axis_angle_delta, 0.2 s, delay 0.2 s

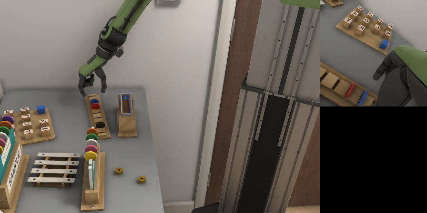R 75 -634 71, 1 11 -99, 64 -76 -8, 35, tips 15 12 124, 15 81 125, 6 43 75, -10 40 66. Base. Camera 1094 18 787, -78 -30 -54, -38 92 5

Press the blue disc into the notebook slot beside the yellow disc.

position: -0.1 0.0 -0.6; rotation: -0.70 -0.50 0.51 0.6; gripper: 3.6; thumb: 0.0 0.0 0.0; index: 0.0 0.0 0.0; middle: -0.1 0.0 0.0; ring: 0.0 0.0 0.0
base: 0.0 0.0 0.0
